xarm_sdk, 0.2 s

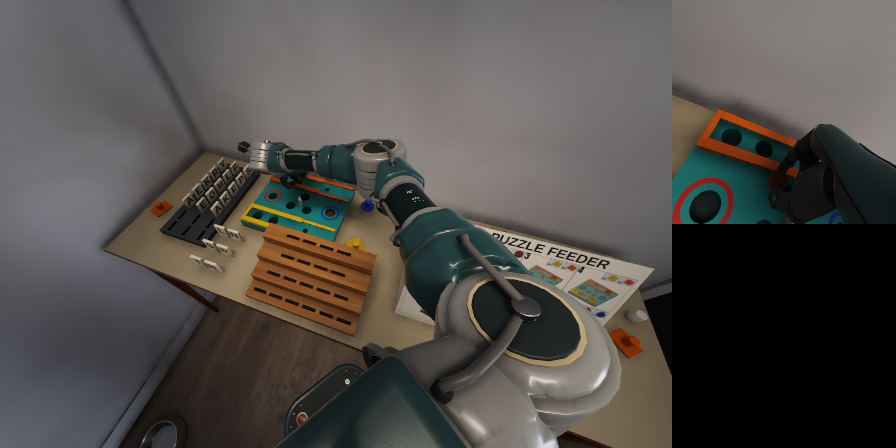R 698 -259 87, 8 3 -100, 38 -92 0, 10, tips 15 29 124, 15 64 126, 6 44 66, -10 42 59, -22 41 53. Base. Head -34 54. Camera 115 -45 691, 48 -33 -82, -57 -82 0
arm.set_servo_cartesian([697.5, -259.4, 87.5, 179.9, -4.9, 22.5])
arm.set_gripper_position(86)
arm.move_thumb(15.4, 29.4, 123.8)
arm.move_index(15.3, 64.0, 125.6)
arm.move_middle(6.3, 44.1, 65.9)
arm.move_ring(-9.8, 41.7, 58.8)
arm.move_little(-21.7, 40.9, 53.1)
base.move(0.0, 0.0, 0.0)
head.move(-34.5, 54.5)

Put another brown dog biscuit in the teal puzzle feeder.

arm.set_servo_cartesian([721.1, -217.1, 71.5, 179.9, -4.9, 29.5])
arm.set_gripper_position(0)
arm.move_thumb(16.2, 35.4, 123.3)
arm.move_index(15.7, 57.3, 123.4)
arm.move_middle(6.3, 44.2, 66.2)
arm.move_ring(-9.8, 41.7, 58.7)
arm.move_little(-21.4, 40.9, 53.2)
base.move(-0.2, -0.1, 0.0)
head.move(-34.4, 54.5)
